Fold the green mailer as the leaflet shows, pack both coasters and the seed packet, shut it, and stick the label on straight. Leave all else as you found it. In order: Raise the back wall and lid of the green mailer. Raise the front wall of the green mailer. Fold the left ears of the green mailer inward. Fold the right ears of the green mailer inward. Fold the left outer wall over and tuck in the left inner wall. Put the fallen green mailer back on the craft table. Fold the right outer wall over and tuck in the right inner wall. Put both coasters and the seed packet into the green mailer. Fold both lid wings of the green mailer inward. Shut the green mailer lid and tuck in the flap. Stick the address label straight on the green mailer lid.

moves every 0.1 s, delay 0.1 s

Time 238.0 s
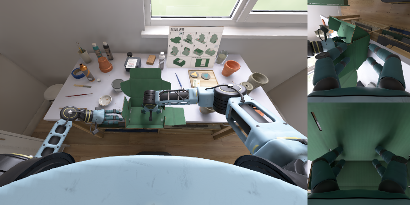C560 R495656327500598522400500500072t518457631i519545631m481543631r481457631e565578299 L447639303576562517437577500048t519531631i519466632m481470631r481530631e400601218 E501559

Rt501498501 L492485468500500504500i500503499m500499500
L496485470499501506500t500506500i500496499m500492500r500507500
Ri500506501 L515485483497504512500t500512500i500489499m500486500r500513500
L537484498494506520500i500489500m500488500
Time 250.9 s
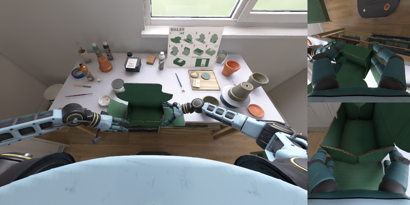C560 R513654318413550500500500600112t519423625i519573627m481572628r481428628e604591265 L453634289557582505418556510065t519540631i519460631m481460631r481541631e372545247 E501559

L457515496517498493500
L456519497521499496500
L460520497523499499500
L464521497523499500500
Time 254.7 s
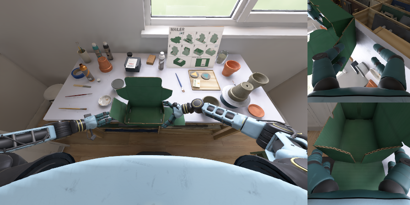C560 R514654318413550500500500600112t518415620i519582621m481581622r481420622e605591265 L433646308567555550436576502065t519540631i519460631m481460631r481540631e372554241 E501559

Rt500509505i500489506m500486507r500512506
Ri500488507m500487506r500512506
Ri500491504m500493503r500507503
Rt500506504i500493504m500496503r500504503
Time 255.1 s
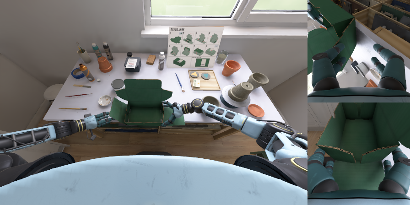C560 R514654318413550500500500600112t518421623i519576625m481568629r481431628e605591265 L433646308567555550436576502065t519540631i519460631m481460631r481540631e372554241 E501559

Rt500507505i500494504m500497502r500503502
Rt500506504i500496503m500499501r500501501
Rt500504502m500501500r500499500
Rt500502501i500498501m500503499r500497499 L500499498
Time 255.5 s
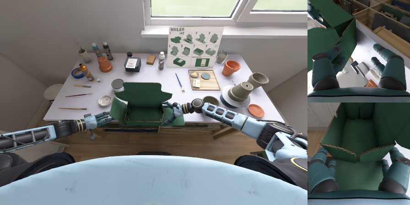C560 R514654318413550500500500600112t519425626i519574626m481566630r481433630e605591265 L433646308567555550436576502065t519540631i519460631m481460631r481540631e372554241 E501559

L500499498499500500500
hold
Rt500501501i500498501m500502499r500498499 L500500499500500500500
hold
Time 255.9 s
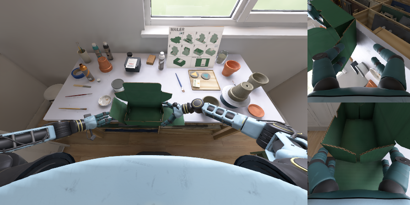C560 R514654318413550500500500600112t519425626i519574626m481568630r481431629e605591266 L432645308567555550436576501065t519540631i519460631m481460631r481540631e372554241 E501559

hold
L484496504499502500500
Ri500499501r500499500 L469492509497504500500
Rm500501500 L463482515495505500500
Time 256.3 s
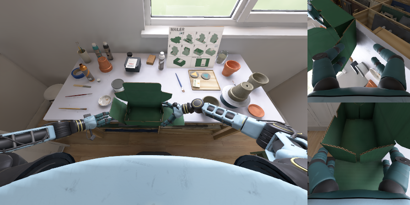C560 R514654318413550500500500600112t519424626i519574626m481569629r481430628e605591265 L429645309568555549436577502065t519540631i519460631m481460631r481540631e371553240 E501559

L471473519495505500500
L489466522496504501500
L506464523
L523468522
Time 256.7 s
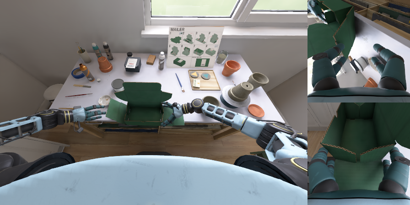C560 R514654318413550500500500600112t519424626i519575626m481570629r481429628e605591265 L421635316570558541435576501065t519540631i519460631m481460631r481540631e372551238 E501559

L533475520
L541485516
Rt500501500 L544493513
L532498513
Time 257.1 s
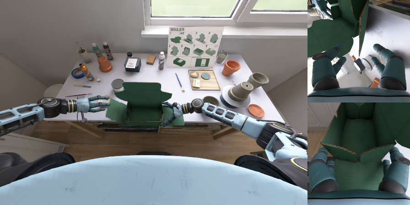C560 R514654318413550500500500600112t519424626i519575626m481570629r481429628e605591265 L433627323570559541435576501065t519540631i519460631m481460631r481540631e372552243 E501559

L517499515
L506500518
L503500517
L502500512
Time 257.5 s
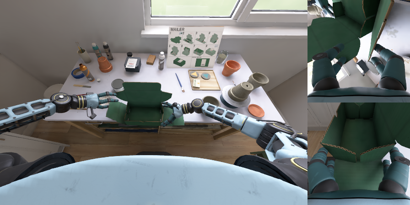C560 R514654318413550500500500600112t519424626i519575626m481570629r481429628e605591265 L439628329570559541435576501065t519540631i519460631m481460631r481540631e372555248 E501559

L500499502
L493499484
L485498469
L471498468
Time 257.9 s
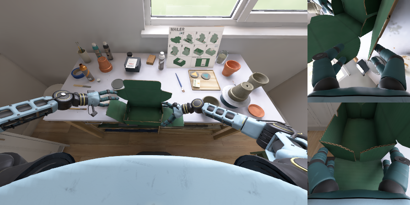C560 R513654317413550500500500600112t519425626i519575626m481570629r481429628e605591265 L438627328570559541435576501065t519540631i519460631m481460631r481540631e372554245 E501559

L460501475
L458513480
Rt500495497i500505496m500509494r500492495 L463525480
Rr500492494 L477536479500499500500
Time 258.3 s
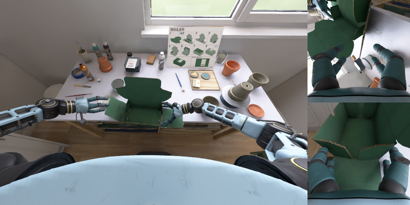C560 R514654318413550500500500600112t519425626i519574627m481571629r481429628e605591266 L425630319570558541435576501065t519540631i519460631m481460631r481540631e371550238 E501559

Rt500495497i500506496m500509494r500492495 L492541478501498501500
Rt500498498 L512539479502498504500
Rr500498498 L525533482502498506500
Rr500499499 L523521487
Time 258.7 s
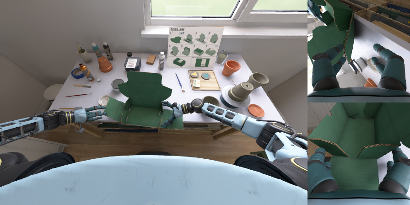C560 R514654318413550500500500600112t519420622i519580623m481580623r481420623e605591265 L423644312568559544434575502065t519540631i519460631m481460631r481540631e372553241 E501559

hold
hold
hold
hold
